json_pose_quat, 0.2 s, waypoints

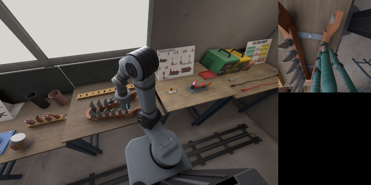R 399 148 87, -2 0 -100, -63 -78 1, 34. Base. Camera 15 148 729, 62 -17 -76, -27 -96 0
{"arm": {"position": [0.399, 0.148, 0.087], "rotation": [0.001, 0.943, -0.333, -0.010], "gripper": 0.034}, "base": [0.000, 0.000, 0.000]}

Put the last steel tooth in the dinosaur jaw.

{"arm": {"position": [0.399, 0.148, 0.104], "rotation": [0.005, 0.943, -0.333, -0.006], "gripper": 0.074}}
